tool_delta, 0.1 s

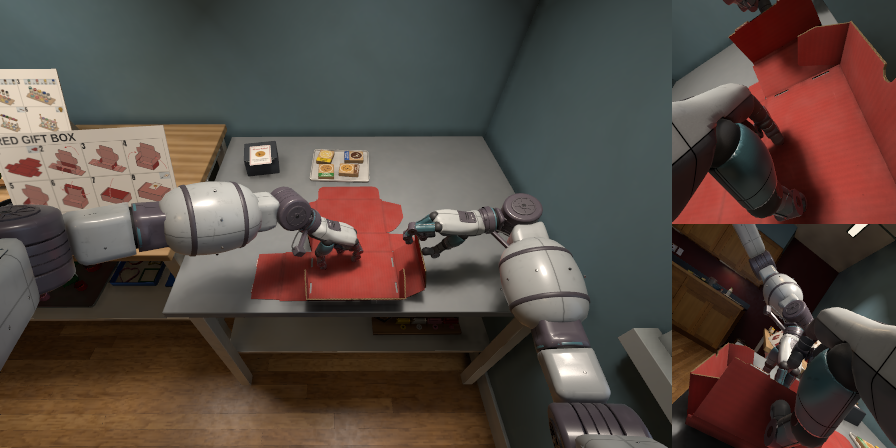R 197 621 483, -66 75 1, -75 -66 -1, 29, tips 24 23 135, 25 91 135, 9 54 93. L 10 724 514, 0 100 1, -96 1 -26, 47, tips 22 -11 153, 22 -102 155, 9 -54 92. Base. Head 0 48. Camera 747, 0 74 67, 100 0 0

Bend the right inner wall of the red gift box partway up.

R498526515501501501498t500501499i499500500m500500500 L501502515500500500499t500499500i499499499m500500500 B500500500
